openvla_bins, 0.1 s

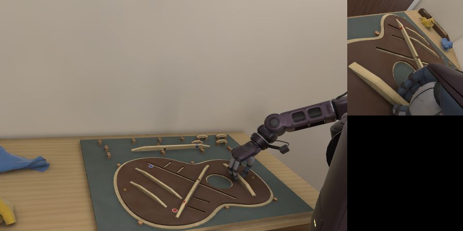R 213 196 1048, -16 92 36, -93 -2 -37, 13, tips 13 26 104, 20 52 105, 6 52 105, -8 34 52, -18 34 48. Base. Camera 558, 13 -93 -35

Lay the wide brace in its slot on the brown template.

128 124 128 128 130 129 92 128 126 128 128 130 128 128 130 128 128 128 128 128 128 129 128 128 128
